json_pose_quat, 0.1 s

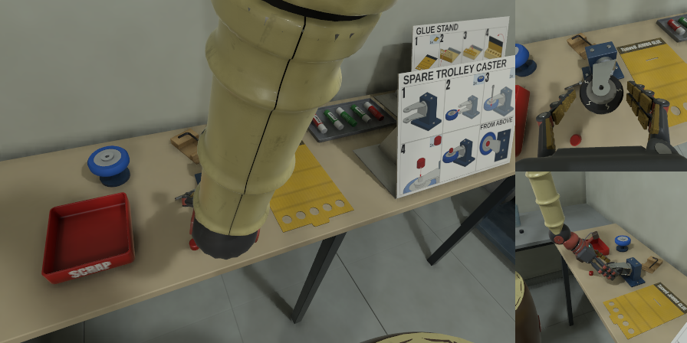R 534 143 70, 73 -9 -68, -13 -99 0, 105. Base. Camera 131 202 562, 66 -23 -72, -26 -96 6
{"arm": {"position": [0.534, 0.143, 0.070], "rotation": [0.025, 0.914, -0.060, 0.400], "gripper": 0.105}, "base": [0.000, 0.000, 0.000]}

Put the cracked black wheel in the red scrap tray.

{"arm": {"position": [0.543, 0.141, 0.061], "rotation": [0.020, 0.914, -0.057, 0.402], "gripper": 0.078}}
